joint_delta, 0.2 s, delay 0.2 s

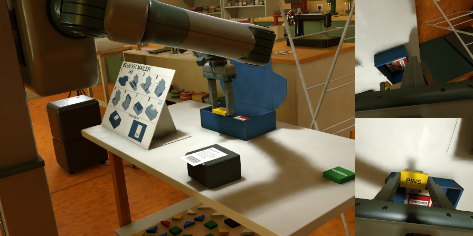R joints 72 14 -85 89 70 -90 72, 607 3 110, 3 0 -100, -4 100 0, 69. L joints 82 47 -89 72 112 -56 -75, 771 286 208, 26 -52 -81, 96 5 27, 0. Torso joints 774. Base. Camera -246 -1100 516, 49 82 -29, 84 -54 -10

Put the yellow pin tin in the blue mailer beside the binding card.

R521364506273502524417496 L501500500502499500502502 B500500500
